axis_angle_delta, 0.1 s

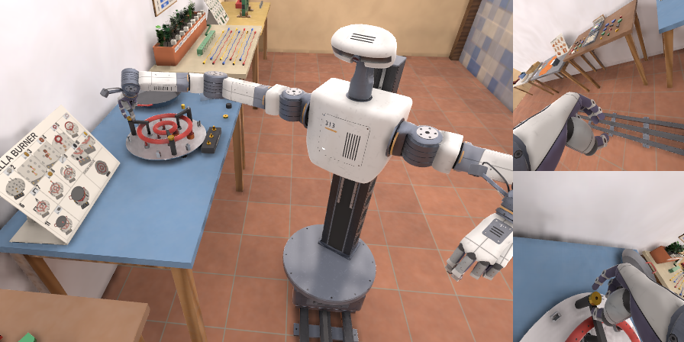R 330 -886 116, 0 1 -100, -25 -97 -1, 15, tips 7 26 125, 25 68 125, 7 43 71, -10 40 63, -21 39 56. L 420 410 223, 0 -1 -100, -94 34 0, 25, tips 15 -27 124, 24 -67 126, 7 -67 126, -10 -40 66, -21 -40 60. Base. Camera 1008 308 819, -62 -47 -63, -59 80 -1

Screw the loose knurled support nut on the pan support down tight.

right position: 0.0 0.0 0.0; gripper: 0.4; thumb: -0.7 0.9 0.0; index: 0.6 -0.9 -0.1; ring: 0.0 0.0 -0.1; little: 0.0 0.0 0.0
left position: 0.0 0.0 0.0; gripper: 2.5; thumb: 0.0 0.0 0.0; middle: 0.0 0.0 0.0; ring: 0.0 0.0 0.0; little: 0.0 0.0 -0.1
